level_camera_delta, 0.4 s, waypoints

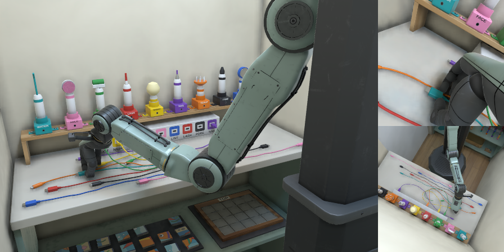R -354 535 993, -17 98 -8, -46 -1 89, 6, tips 22 36 128, 24 70 131, 8 53 90, -13 48 80. Base. Camera 533, -1 35 94, 100 2 0

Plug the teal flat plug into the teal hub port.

R501505499500500499494t502515494i503485491m500500497r500500497 B500500500
